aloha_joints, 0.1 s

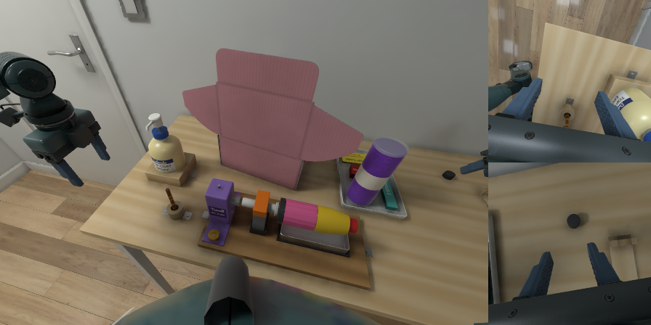R joints 97 81 -117 62 -75 45 -10, 478 -674 97, 46 -11 -88, -23 -97 0, 48. L joints 111 61 -114 100 99 -84 -70, 461 329 179, -1 0 -100, 96 -28 -1, 74. Torso joints 370. Base. Head -3 44. Camera 112 -4 521, 71 -3 -70, -5 -100 0
[1.942, 1.056, -1.983, 1.737, 1.735, -1.463, -1.223, 0.67, 1.700, 1.408, -2.044, 1.086, -1.305, 0.788, -0.171, 0.44, 0.370, 0.000, 0.000, 0.000, -0.049, 0.774]

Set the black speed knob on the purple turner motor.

[1.942, 1.060, -1.983, 1.739, 1.734, -1.462, -1.226, 0.67, 1.705, 1.413, -2.044, 1.095, -1.315, 0.789, -0.163, 0.44, 0.370, 0.009, -0.012, 0.000, -0.048, 0.774]
